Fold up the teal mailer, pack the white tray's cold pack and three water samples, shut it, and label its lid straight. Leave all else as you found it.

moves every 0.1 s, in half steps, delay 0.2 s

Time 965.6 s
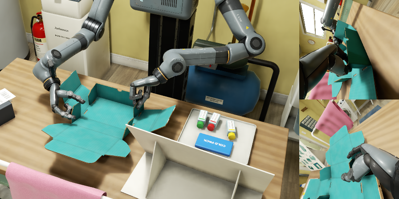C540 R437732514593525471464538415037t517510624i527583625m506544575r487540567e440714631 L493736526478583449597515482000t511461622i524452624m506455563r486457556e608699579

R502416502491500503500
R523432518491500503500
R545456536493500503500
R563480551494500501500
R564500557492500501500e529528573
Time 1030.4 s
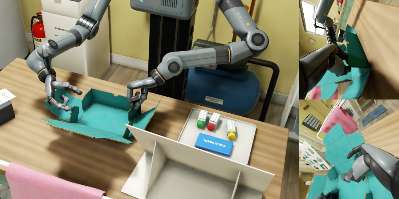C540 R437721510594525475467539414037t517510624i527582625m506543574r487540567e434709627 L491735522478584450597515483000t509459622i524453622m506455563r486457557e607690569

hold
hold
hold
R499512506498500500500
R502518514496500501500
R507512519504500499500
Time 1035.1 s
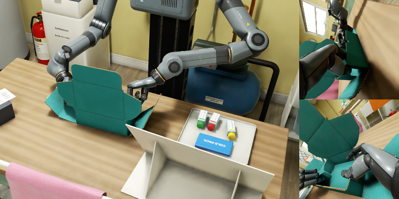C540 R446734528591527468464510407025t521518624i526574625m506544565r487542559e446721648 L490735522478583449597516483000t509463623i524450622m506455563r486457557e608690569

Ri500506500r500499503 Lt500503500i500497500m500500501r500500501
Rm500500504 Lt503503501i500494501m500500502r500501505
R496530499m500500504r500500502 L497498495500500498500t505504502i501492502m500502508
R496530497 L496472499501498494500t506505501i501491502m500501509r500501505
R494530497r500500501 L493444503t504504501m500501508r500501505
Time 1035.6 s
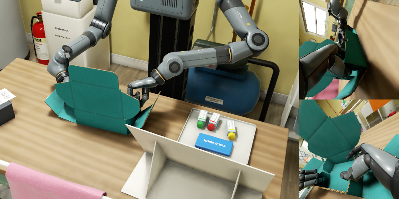C540 R446733528591527468464509407031t522513624i526578625m506543570r487540563e446721649 L491735522478583449597516483002t511467622i524444623m506455565r487458560e608690569

Rr500500501 L493420503502500498500t502505500i501493500
L494412501502500500500t501502500i500497500m500500502r500501503
Rm500501501 L499422496507492505500t501505500i501494500
Rt495499499 L504442488513484510500t500503500i500497500
L509466483516478515500t500506500i500494500r500500501
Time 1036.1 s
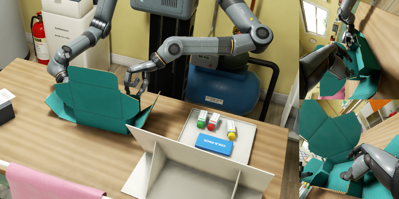C540 R446733527591527468464509407032t522512624i526578625m506543572r487540565e446721648 L490716524479584449598515485012t516473623i525434624m506457574r487459566e609682565

L511484480518474517500t500503500i500498500m500500501
Rm500500501 L512494476520474517500t500506500i500494500
L512496476520474517500t500503500i500497500
L514498476518474517500t500507500i501494500
L514500474518474517500t500503500i500498500
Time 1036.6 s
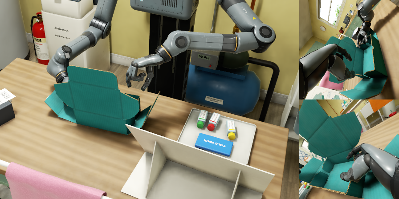C540 R446733527591527468464509407033t521511623i526578625m506543572r487540565e446721648 L494708521477588459595530510022t517480623i526427625m506457575r487460567e612683568

L516500474518474517500t500507500i500494500
L516500474518474517500t500502500i500498500
L518502475518474515500t500506500i500494500
L519502473518474515500
L520502475518474517500
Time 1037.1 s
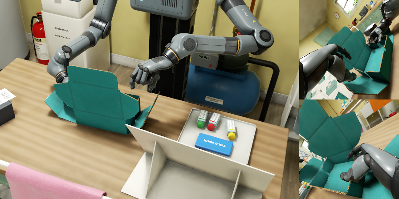C540 R446733527591527468464509407033t521511623i526578625m506543572r487540565e446721648 L499706516471590467583541538032t517487623i526421625m506457575r487460567e613690574

L524504475518474517500
L526504476518474517500
L526504476518474517500
L526506478518474515500
L526506478520474515500
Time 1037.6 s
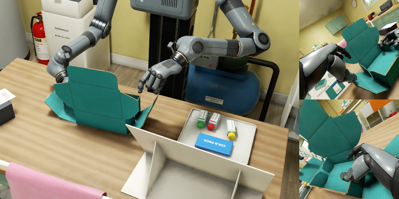C540 R446733527591527468464509407033t521511623i526578625m506543572r487540565e446721648 L506706511463589474564544563037t516490623i527417625m506457575r487460567e613697582

L526506478520472517500
L525508480518472517500
L527514480518474517500
L525520480518476515500
L521542483514478512500
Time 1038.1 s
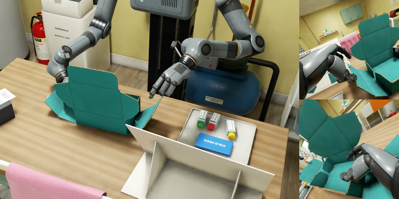C540 R446733527591527468464509407033t521511623i526578625m506543572r487540565e446721648 L514706507454586479538540583037t517490623i527417625m506457575r487460567e611704589

L516564486511484510500
L503570492507492505500
R492530501505500493500 L488568496
L478564499
L478556500
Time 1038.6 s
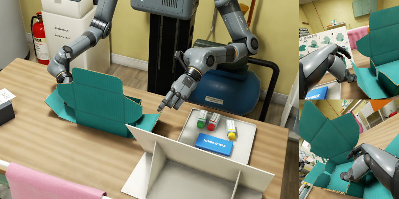C540 R447733527591527468465509407033t521511623i526578625m506543573r487541564e446721648 L519719504449584481522534592037t516490623i527417625m506457575r487460567e608710598

L486532500
L494514497
hold
hold
hold
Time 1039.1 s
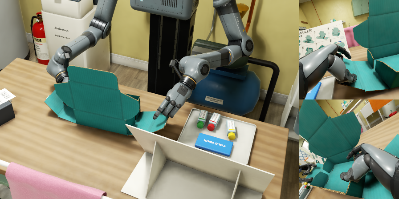C540 R446733527591526468464509407033t521511623i526578625m506543573r487540565e446721648 L516728505449584481522534592037t517490623i527417625m506457575r487460567e604714602

R498530498
L497504491
L496506489
R496530499 L496506489
hold
hold
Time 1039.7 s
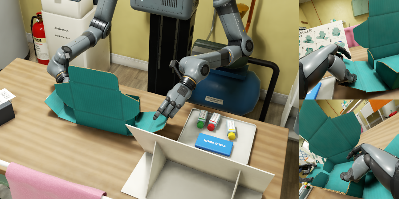C540 R446733527591526468464509407033t521511623i526578625m506543573r487540565e446721648 L516728504449584481522534591037t517490623i527417625m506457575r487460567e604714601

hold
R498530500 L495506493
R500530498
R503530496
R503530496 L497504495
R503530496e498500502
R502530498e491498505 L499502494
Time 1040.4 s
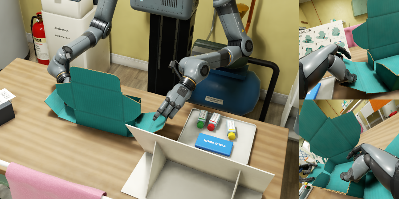C540 R447733527591526468464509407033t521511623i526578625m506543572r487541565e446721648 L516728504449584481522534591037t517490623i527417625m506457575r487460567e604714601

L512492490
L527482484
L533480481
L534480479
L536484479
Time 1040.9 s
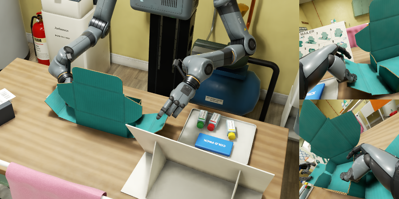C540 R448733526591526468465509407034t521511623i526578625m506543573r487540565e445721648 L520725503449584481522534591037t517490623i527417625m506457575r487460567e607712600

L538490478
L538494478e533474495
L536496477e529474495
L521498483e516484499
L506502491e506496501
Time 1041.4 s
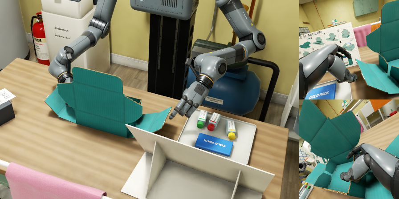C540 R448733526591526468465509407034t521511623i526578625m506543573r487540565e445721648 L531721498449584481522534591037t517490623i527417625m506457575r487460567e615705598

Le502500500
hold
hold
L490522496
L484540499
L482548501
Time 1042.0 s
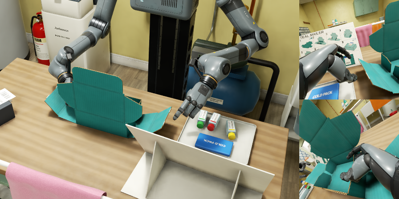C540 R448733526591526468465509407034t521511623i526579625m506543573r487540565e445721648 L533720497449584481522534591037t517490623i527417625m506457575r487460567e617703598

L480546501502498500500
L469538501512498500500
L457528503522496501500
L451526504526496500500
L453522505526496500500
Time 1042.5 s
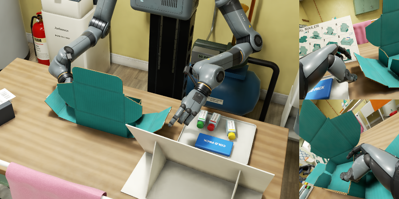C540 R448733526591526468464509407034t521511623i526579625m506543573r487540565e445721648 L528730499449584484521531593037t517490623i527417625m506457575r487460567e612708599

L455510505517498497500
L456498507505498493500
L460482510490500486500
L464468510478504482500
L466464511472508483500
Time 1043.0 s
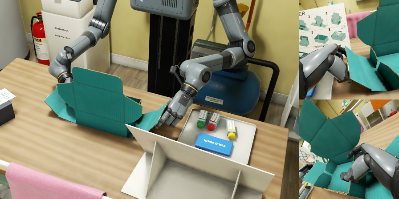C540 R448733526591526468464509407034t521511623i526579625m506543573r487540565e445721648 L517734502450587497519514597037t517490623i527417625m506457575r487460567e604711594

L464468510470510485500
L462474512472514485500e497500493
L459478514474516486500e500496488
L457484513476520486500
L456488511480524487500
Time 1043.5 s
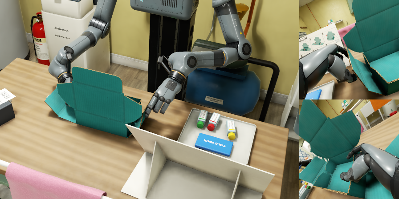C540 R448733526591526468465509407034t521511623i526579625m506543573r487540565e445721648 L508724505462590478529534589037t517490623i527417625m506457575r487460567e600713593

L454494511484526487500i500500501
L454502509488530488500
L458508508492532489500
L465514507492532487500
L473522506494532487500
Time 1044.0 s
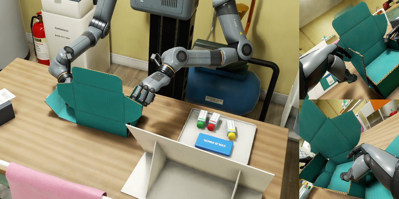C540 R448734526591526468465509407034t521511623i526579625m506543573r487540565e445721648 L497721510467589468552545573038t517491623i527417625m506457575r487460567e600710586

L483528503496530489500
L492520499497518493500
L496510497i500501499
hold
hold
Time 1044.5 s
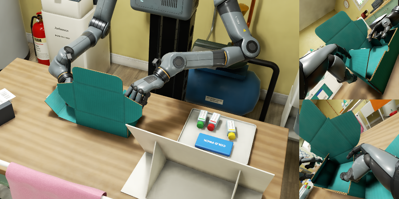C540 R448734526591526468464509407034t521511623i526579625m506543573r487540565e445721648 L492725512469590470573543553039t517491623i527416626m506457575r487460567e603702578

R494530497t496500500 Li500502500
R495530495503500496500m500501501r500500501
Rm500501502
R494530499503502496500t495501500i500502500r500500502 Li500502500
R494530499m500500502 Li500503500
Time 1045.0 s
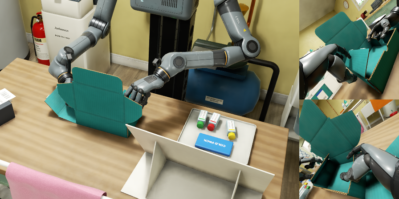C540 R448734526591526468465508407034t521511623i526579625m506543573r487540565e445721648 L492725512468590471573543553038t517491623i527416625m506457575r487460567e604702578

R494530499503500494500t494501500i500503500r500500501
R494530499501500494500t493500500m500500502
Rt492500500i500504500
R494530499503500496500t491500500m500501501
Ri500504500
